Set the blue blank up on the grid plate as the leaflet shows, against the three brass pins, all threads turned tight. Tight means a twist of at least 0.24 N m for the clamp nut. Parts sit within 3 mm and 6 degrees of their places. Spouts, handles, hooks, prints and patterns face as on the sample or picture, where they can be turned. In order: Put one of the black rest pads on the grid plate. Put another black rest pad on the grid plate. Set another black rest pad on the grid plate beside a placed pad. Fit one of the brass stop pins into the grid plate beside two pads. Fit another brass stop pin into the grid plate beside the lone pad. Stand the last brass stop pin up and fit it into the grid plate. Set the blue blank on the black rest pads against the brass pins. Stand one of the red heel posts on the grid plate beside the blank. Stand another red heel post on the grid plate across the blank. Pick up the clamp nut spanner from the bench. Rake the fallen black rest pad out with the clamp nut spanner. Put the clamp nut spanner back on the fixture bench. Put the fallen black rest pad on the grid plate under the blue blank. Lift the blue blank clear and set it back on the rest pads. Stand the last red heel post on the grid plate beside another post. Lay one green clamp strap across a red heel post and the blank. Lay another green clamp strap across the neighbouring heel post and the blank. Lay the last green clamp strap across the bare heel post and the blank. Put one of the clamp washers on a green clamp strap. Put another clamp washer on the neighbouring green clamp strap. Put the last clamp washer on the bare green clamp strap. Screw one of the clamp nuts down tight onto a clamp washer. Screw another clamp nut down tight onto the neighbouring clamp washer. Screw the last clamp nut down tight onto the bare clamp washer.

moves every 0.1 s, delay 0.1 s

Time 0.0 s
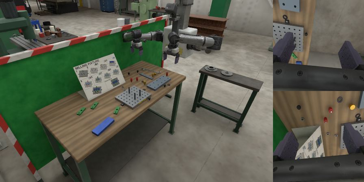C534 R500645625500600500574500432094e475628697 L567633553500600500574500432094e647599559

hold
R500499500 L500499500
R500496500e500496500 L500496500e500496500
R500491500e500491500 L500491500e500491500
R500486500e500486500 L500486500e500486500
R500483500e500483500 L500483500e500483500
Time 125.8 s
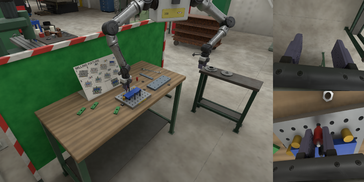C534 R477695550501600500567500574019e451572563 L656674607500600500573500569062e709584651

R500503500
R500504501
R500505500
R500505499
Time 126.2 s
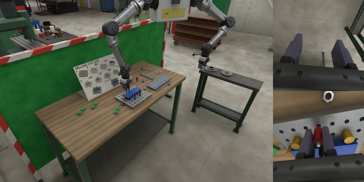C534 R477697550500600500567500574019e452573562 L656674607500600500573500569062e709584651

R500505500
R500506500
R500506500
R500505500
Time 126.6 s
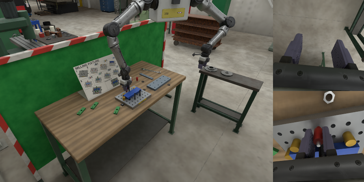C534 R477699550501600500567500574019e454575562 L656674607500600500573500569062e709584651

R500505500500500500510
R500504500500500500509
hold
hold
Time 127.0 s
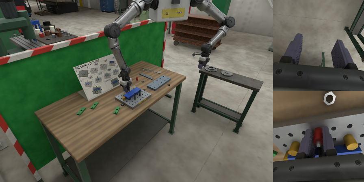C534 R477701550501600500567500574025e455577562 L656674607500600500573500569062e709584651

hold
hold
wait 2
R500494500
R500486500
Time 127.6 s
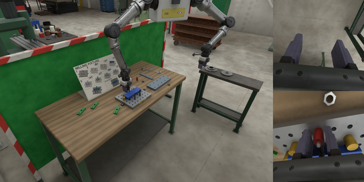C534 R477700550501600500567500574028e454576562 L656674607500600500573500569062e709584651

R500478503
R502474509500501500508
R504479523501503500500
R507488537501506500500
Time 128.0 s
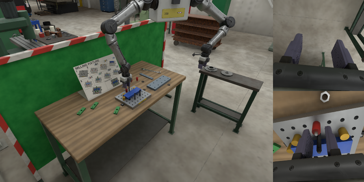C534 R477690555500600500569500573029e447569566 L656674607500600500573500568062e709584651

R509497548500507500500
R510501552500508500500
R510502554500508500500
R510503554500508500500
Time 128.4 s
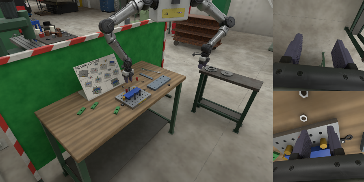C534 R482690576500600500577500564036e442572575 L656674607500600500573500569062e709584651

R510503553500508500500e498513517
R510503550500507499500e499513515
R508503541500506499500
R506503532500505500500
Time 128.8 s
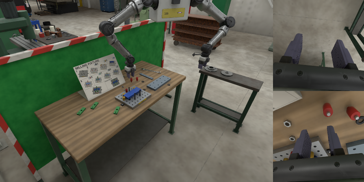C534 R486691598501600500583499556036e442577582 L656674607500600500573500568062e709584651

R503506517
R501509506
R500506501
hold
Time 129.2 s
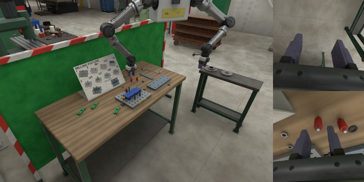C534 R486694602500600500584500554036e443581584 L656674607500600500573500569062e709584651

R500500500
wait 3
R500503500
R499507500
R499511500
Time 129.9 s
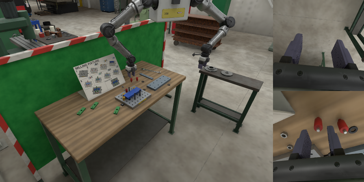C534 R486695602501600500584500554036e443582585 L656674607500600500573500569062e709584651

R499514500
R500516500
R501515500
R500511500
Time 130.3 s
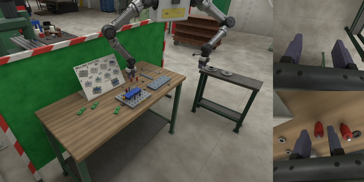C534 R486701602501600500584500554036e446586585 L656674607500600500573500569062e709584651

R500508500
hold
R500501500
R500500500500500500464
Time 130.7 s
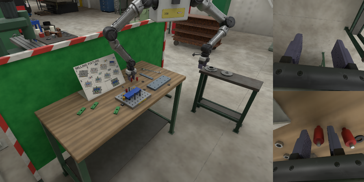C534 R486704602501600500584500554036e447588586 L656674607500600500573500569062e709584651

hold
hold
hold
hold
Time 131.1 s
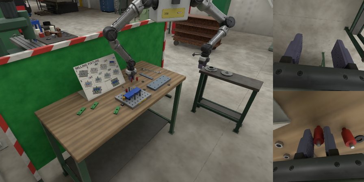C534 R486704602500600500584500554019e447588586 L656674607500600500573500569062e709584651

hold
hold
hold
R500494500
R501488498
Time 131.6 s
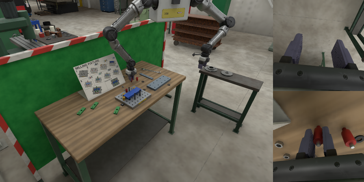C534 R486703602501600500584499554019e446587586 L656674607500600500573500569062e709584651

R503484489500499501500
R507483479500498500500e499487485
R512482466500496500500
R514483456500495500500
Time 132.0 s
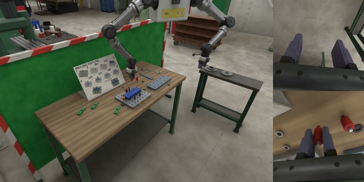C534 R489696594500600500582500557019e445582580 L656674607500600500573500569062e709584651

R517483452500495500500
R518482451500495500500
R517482451500495500500
R516483451500495500500e509488476
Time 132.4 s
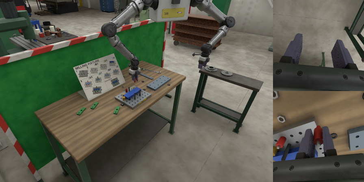C534 R497688573500600500578500563019e448576571 L656674607500600500573500568062e709584651

R517483451500495500500e511488476
R518482450500495500500e511489478
R517482451500495500500e512490479
R517483452500495500500
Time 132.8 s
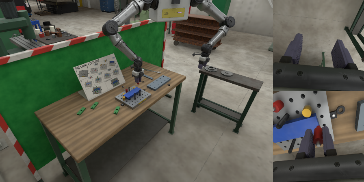C534 R504680551500600500573500569019e453571561 L656674607500600500573500568062e709584651

R517488452500495500500
R516495455500495500500
R513509464499496500500
R508522475
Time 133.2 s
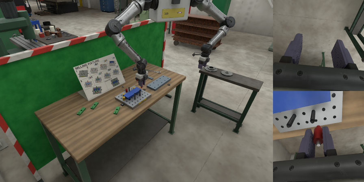C534 R511679532500600500568500574019e460571553 L656674607500600500573500569062e709584651

R504534488
R501539496500500500500e524523496
R500532500
R500519500
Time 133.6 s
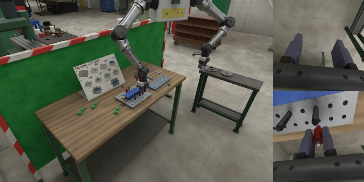C534 R512693529500600500567500574019e470580551 L656674607500600500573500569062e709584651

R499509501
hold
R500500500
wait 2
R500501500
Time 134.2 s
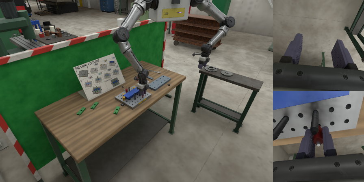C534 R512696529500600500567500574019e471582552 L656674607500600500573500569062e709584651

R501502499
R501504499
R501504500500500499500
R500505501
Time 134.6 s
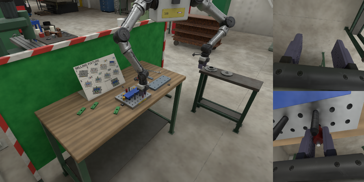C534 R512697529501600500567499574019e472583552 L656674607500600500573500569062e709584651

R499505500
R500505499
R500504500
R500504500
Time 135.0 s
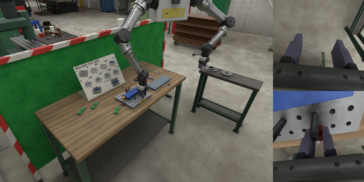C534 R512699529501600500567499574019e473585552 L656674607500600500573500569062e709584651

R499505500500500500510
R500500500500500500509
hold
hold
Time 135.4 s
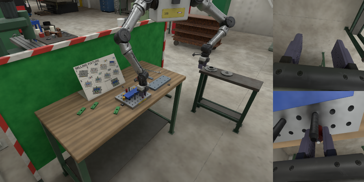C534 R512699529501600500567499574023e473585552 L656674607500600500573500568062e709584651

hold
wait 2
R499499500
R499494500
R500486500
